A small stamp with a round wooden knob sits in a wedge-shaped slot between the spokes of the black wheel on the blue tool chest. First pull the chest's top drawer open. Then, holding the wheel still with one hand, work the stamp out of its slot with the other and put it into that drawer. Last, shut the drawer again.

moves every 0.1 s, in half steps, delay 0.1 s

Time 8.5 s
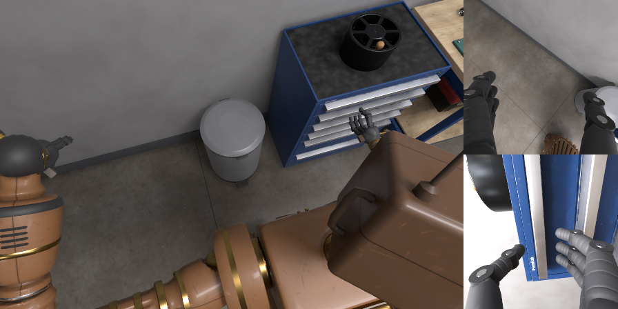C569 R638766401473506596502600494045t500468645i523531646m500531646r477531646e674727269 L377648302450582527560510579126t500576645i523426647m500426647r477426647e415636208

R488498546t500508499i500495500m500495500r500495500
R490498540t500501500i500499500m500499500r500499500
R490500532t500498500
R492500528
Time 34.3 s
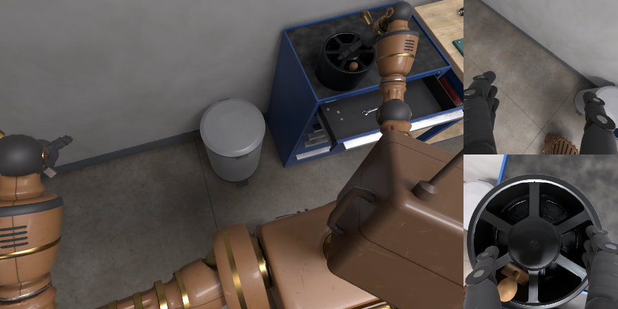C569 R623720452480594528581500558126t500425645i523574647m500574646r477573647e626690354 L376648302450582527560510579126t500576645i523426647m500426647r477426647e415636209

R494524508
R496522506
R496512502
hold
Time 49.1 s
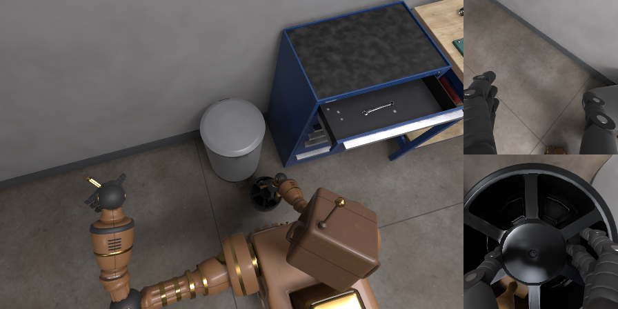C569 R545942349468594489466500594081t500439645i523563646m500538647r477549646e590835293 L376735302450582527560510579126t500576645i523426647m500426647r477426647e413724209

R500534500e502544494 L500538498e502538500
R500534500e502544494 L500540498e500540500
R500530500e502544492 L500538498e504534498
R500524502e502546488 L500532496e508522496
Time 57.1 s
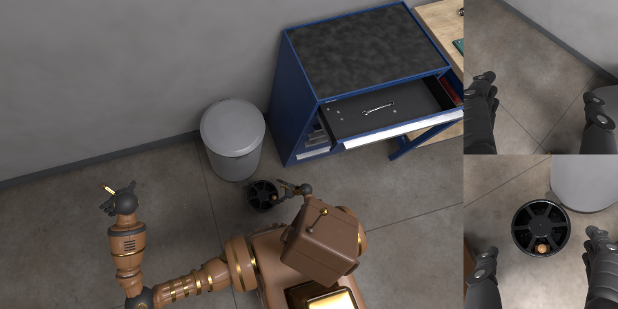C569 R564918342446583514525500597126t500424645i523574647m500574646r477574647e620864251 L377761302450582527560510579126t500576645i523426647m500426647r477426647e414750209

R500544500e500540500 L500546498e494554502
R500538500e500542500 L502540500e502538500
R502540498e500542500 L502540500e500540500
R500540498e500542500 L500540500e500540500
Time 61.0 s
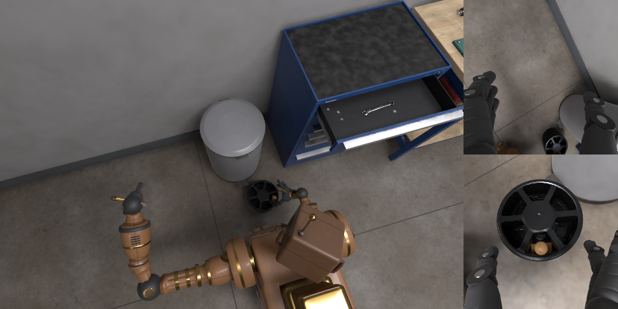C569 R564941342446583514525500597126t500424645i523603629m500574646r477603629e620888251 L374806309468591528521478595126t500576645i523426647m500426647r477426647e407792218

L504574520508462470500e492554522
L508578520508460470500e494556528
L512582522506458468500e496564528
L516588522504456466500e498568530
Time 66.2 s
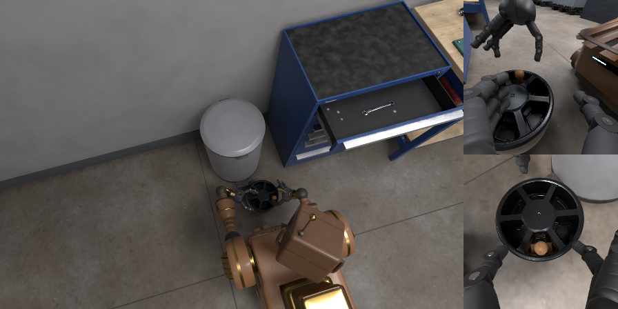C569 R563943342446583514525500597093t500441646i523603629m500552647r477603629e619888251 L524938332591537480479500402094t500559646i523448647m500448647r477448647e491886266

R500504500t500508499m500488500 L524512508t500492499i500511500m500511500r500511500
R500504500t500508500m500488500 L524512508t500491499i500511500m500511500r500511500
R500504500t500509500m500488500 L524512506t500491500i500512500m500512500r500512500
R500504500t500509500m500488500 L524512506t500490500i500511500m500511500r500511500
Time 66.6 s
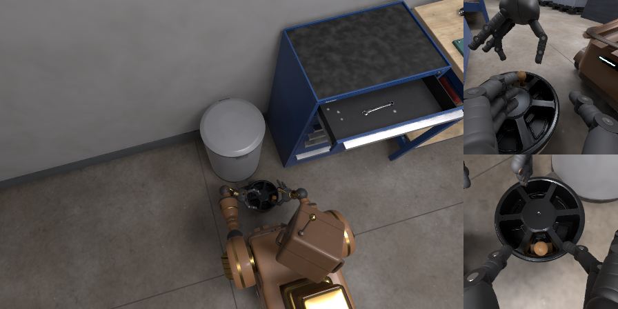C569 R563944342446583514525500597071t500449645i523603629m500538647r477603629e619888251 L529941334591537480479500402073t500551645i523461647m500461647r477461647e494885269

R500504500t500510500m500495500 L524512508t500490500i500505500m500505500r500505500
R498506500t500509500m500495500 L526512506t500490500i500504500m500504500r500504500
R498506500500498498500t500510500 L526514506t500489500
R500504500t500511500 L524512508t500498499i500503499m500503499r500503499
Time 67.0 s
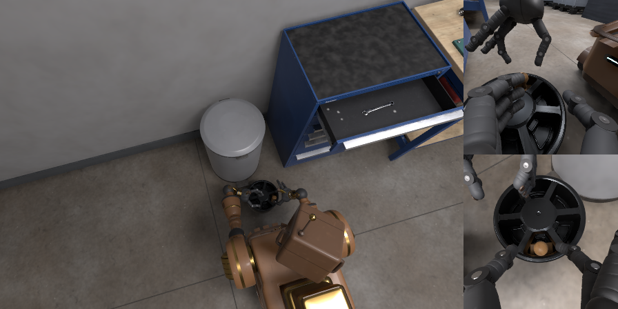C569 R563945342446583514525500597053t500459645i523603629m500529647r477603629e618888252 L535944335591537480479500402055t500541645i523468647m500468647r477468647e496884271

R500504500t500504500 L524512508t500488497i500508498m500508498r500508498
R500506500t500508498i500499501m500486496r500498501 L522514506498502502500t500495500i500500499m500500499r500500499
R500506500t500503500i500500499m500499500r500500499 L518512504t500489498i500504499m500504499r500504499
R500504500t500505500m500502500r500501499 L514510504500500500500t500500501i500496501m500496501r500496501
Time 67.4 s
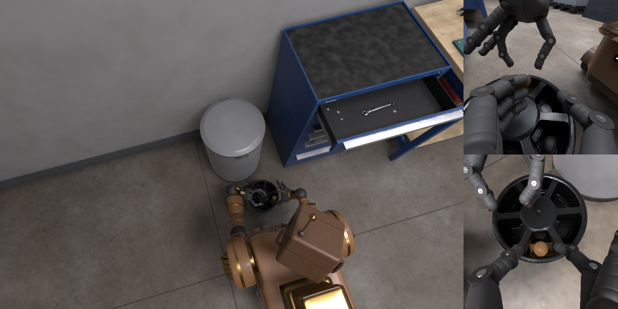C569 R563946342446583514524500597038t500467645i523602629m500522645r477601630e618888252 L540947337590537479478499402042t500532644i523472646m500472646r477472646e498882275

R500504500 L514512502
R498504500i500504497 L514512504t500503501
Ri500504496 L512512504
L510510504
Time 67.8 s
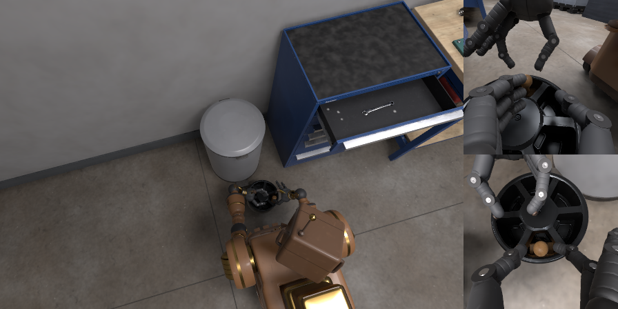C569 R563947342446583514524500597039t500470645i523601631m500527646r477603628e618888252 L543949338591537479478499402044t500532645i523470647m500470647r477470647e498881278

Ri500501499 L510512502
L508512502
L506510502
L502510502
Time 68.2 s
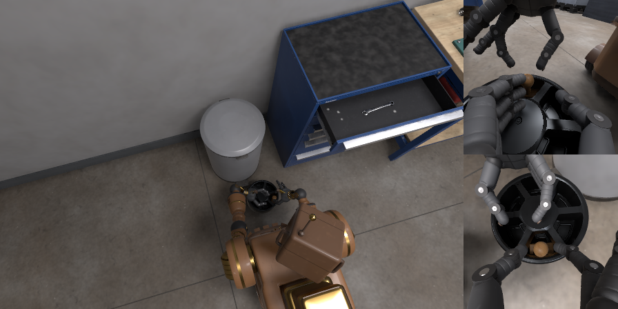C569 R563947342446583514524500597039t500470645i523603629m500527646r477603629e618888252 L545952338590537479478499402045t500532645i523470647m500470647r477470647e498879281

L500510500
L498510500
L500506500
hold
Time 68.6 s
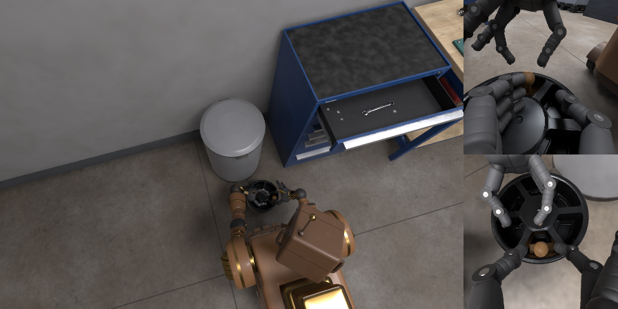C569 R563947342446583514524500597039t500470645i523603629m500527646r477603629e618888252 L545954338591537479478500402045t500532645i523470647m500470647r477470646e497878284

hold
R500520500498500498500 L500506498
R500536500498500494500 L498510498
R500536500 L498510498r500498501
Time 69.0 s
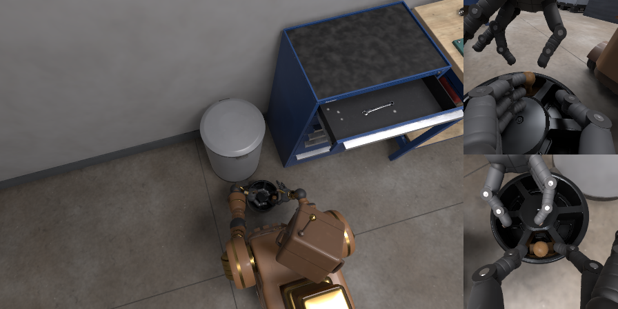C569 R563950342447584513524500597039t500470645i523603629m500527646r477603629e616889253 L545954338591537480478500402045t500532645i523470647m500470647r477471646e497877285

R500528500 Lr500497501
R500522500 Lr500496501
R500518500t500504500m500497500
R500518500t500505500m500496500 Lr500495502
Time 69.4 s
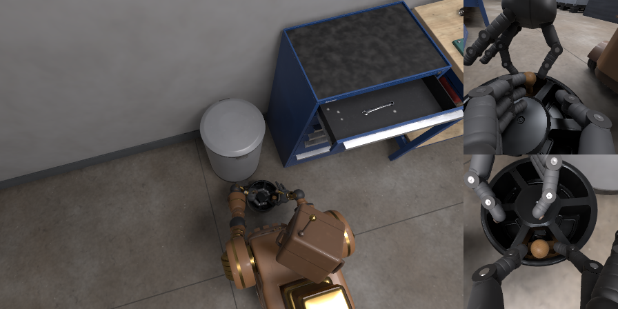C569 R563956342448585513524500597039t500471645i523603629m500527646r477603629e616889254 L545954339591537480478501403045t500532645i523470647m500470647r477472646e497877285

R500516500 Lr500494502
R500514498t500504499i500499501m500494499r500499501
R500510500t500512496i500495504m500482494r500495505 Lr500493502
R502510500t500519493i500494505m500472488r500494505 Lr500492502
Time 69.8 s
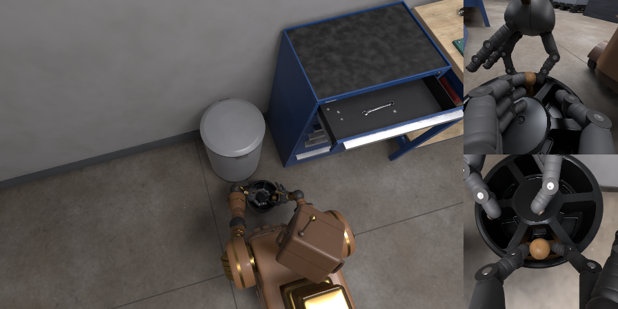C569 R563959341448585513524500597029t500475645i523602629m500522646r477603629e615889254 L545954339591537480478501403045t500532645i523470647m500470647r477472646e497877285

R502510500t500514496i500494505m500482494r500494505
Rt500510497i500494505m500488496r500494505 Lr500491502
Rt500508498i500494505m500490497r500494505
Rt500506498i500493505m500493498r500493505
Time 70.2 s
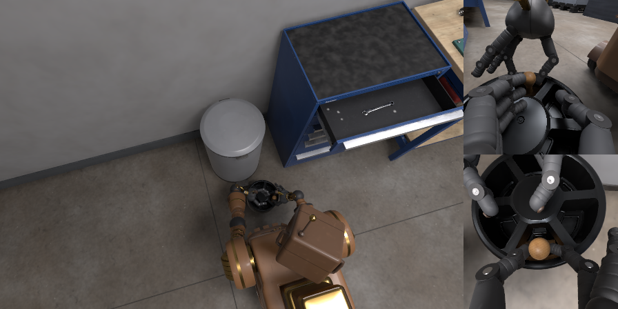C569 R563961342448585513524500597024t500477644i523595635m500519645r477596635e615889254 L545954339591537480478501403045t500532645i523470647m500470647r477472646e497877285

R500502500t500505499i500493504m500495499r500494504 Lr500490502
Rt500504499m500497499
R498502500t500503499i500495503r500496503 Lr500489502
R496500502t500505499i500495503m500496499r500497502
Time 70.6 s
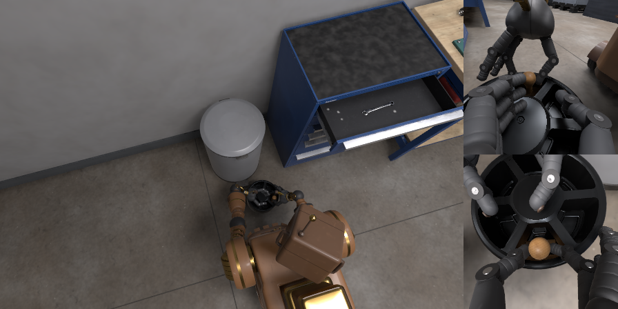C569 R563961341448585513524500597025t500477644i523587640m500519645r477589640e615889254 L545954339591537480478501403045t500532645i523470647m500470647r477472646e497877285

R496500502t500510497m500488496r500499501 Lr500488502
Rt500515495m500479492r500502498
Rt500518493i500497501m500475489r500504497 Lr500487502
Rt500521491m500471486r500503498
Rt500523490i500497501m500468483 Lr500486502
Rt500526488i500497501m500464480r500503498
Rt500527487m500462478
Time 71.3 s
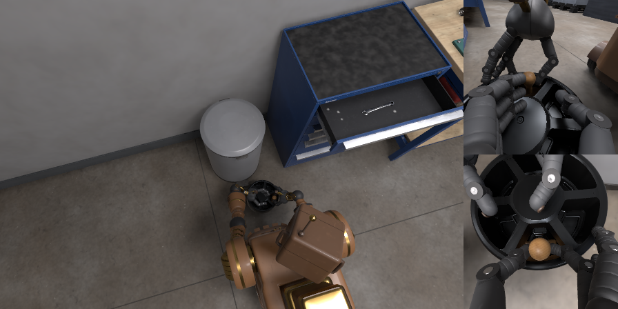C569 R563961341449585513524500597021t500479643i523579644m500518644r477587641e615889254 L545954339591537480478501403045t500532645i523470647m500470647r477471646e497877285

R500494502502500508500t500529486i500498501m500460477 L500512496r500485501
R502490502504500518500 L500516496
R502486500506500526500 L498518496r500484502
R504482500508500532500 L498520496
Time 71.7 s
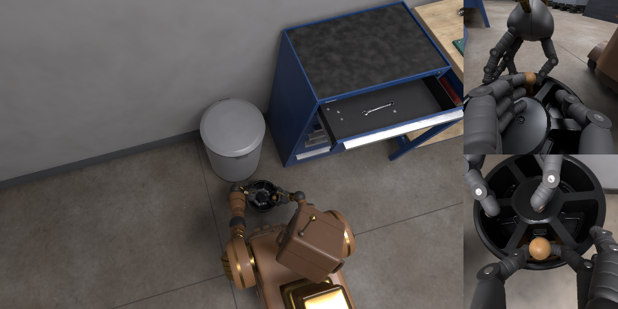C569 R563961341440578515524500597021t500480644i523578645m500518645r477587642e620889254 L545954339591536480477502403045t500532645i523470647m500470647r477472645e496876287

R504478502506500528500m500459475 Lr500482503
R506476502506500522500
R516476500504500514500 Lr500479503
R520476498 Lr500478503
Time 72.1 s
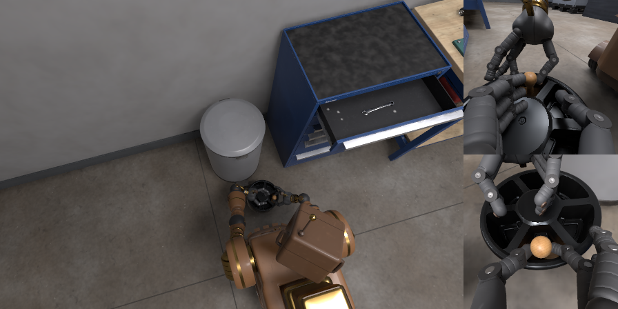C569 R564960341429568518525500597022t500481644i523578645m500520647r477587642e626888254 L546954339591535480477503403045t500532645i523470647m500470647r477473645e496875288

R496478504m500456472 Lr500478503
R474478508 Lr500479503
R494478504 Lr500479503
R518478498 Lr500478503
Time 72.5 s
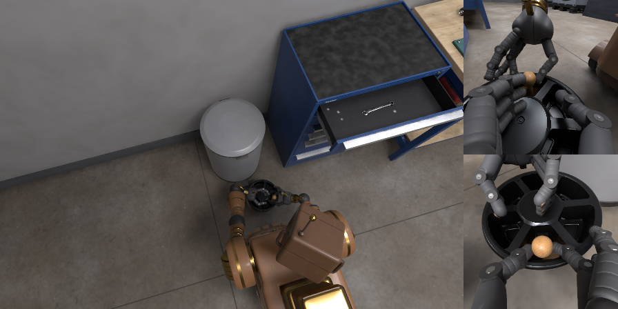C569 R563960341429568518525500597022t500481644i523578645m500521647r477587642e625888254 L545954339591536480477503403045t500532645i523470647m500470647r477472646e496875288

R502478502
R478478506 Lr500478502
R494478502 Lr500478502
R502500500500500500500 L502500500500500500500
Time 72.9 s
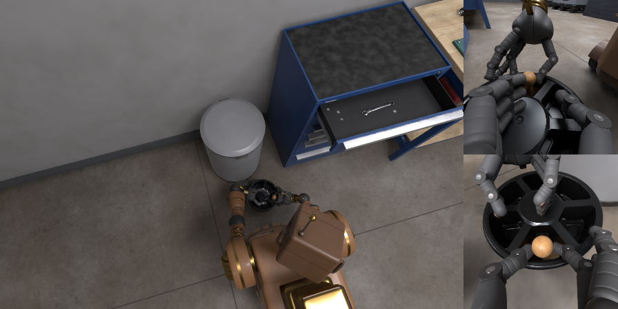C569 R563960341429568518525500597022t500482644i523578645m500521647r477587642e625888254 L545954340591536480478503403045t500532645i523470647m500470647r477471646e496875288

hold
hold
Lr500507500
Lr500512499
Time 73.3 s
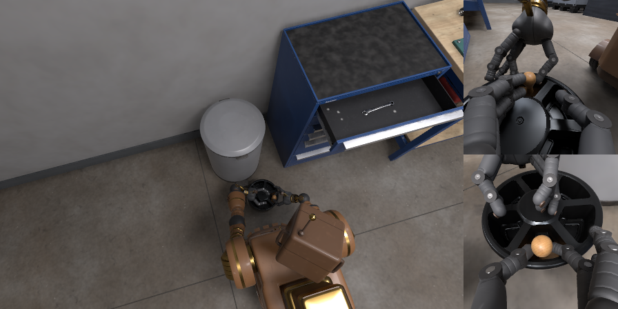C569 R563961342430569518525500597021t500482643i523578645m500521647r477587642e625888254 L545954340591536480478504403045t500532645i523470647m500470647r477451649e496876287

Lr500516499
Lr500515498
L498498498t500495500i500505500m500505500r500502499
L494492496r500506499
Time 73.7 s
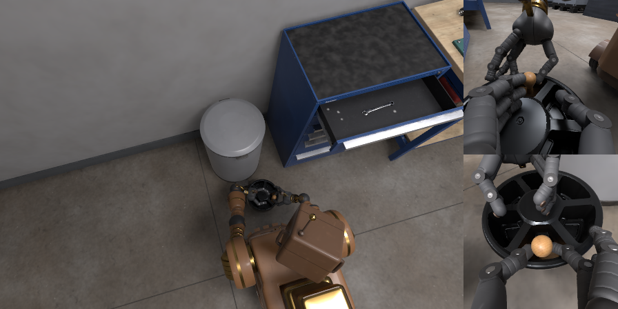C569 R563961341430569518525500597021t500482643i523578645m500521647r477587642e625888254 L545954340591536480477503403044t500531645i523470647m500470647r477466647e496876287

L492488498498498500500i500505500m500505500r500506499
L496490502498496500500t500495500i500505500m500505500r500505500
L502494506496494500500t500495500i500505500m500505500r500505500
L504496508496492502500t500495500i500505500m500505500r500505500
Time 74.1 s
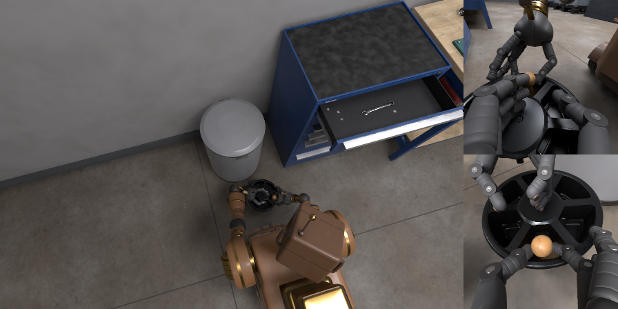C569 R563961341430569518525500597021t500482643i523578645m500521647r477587641e625888254 L544952340592536482480501402032t500526645i523477647m500477647r477470647e497878283

L504498508496492502500t500495500i500505500m500505500r500505500
L502498508496492500500t500495500i500505500m500505500r500505500
L502498510496490500500t500495500i500505500m500505500r500505500
L502498508496490502500t500495500i500505500m500505500r500505500
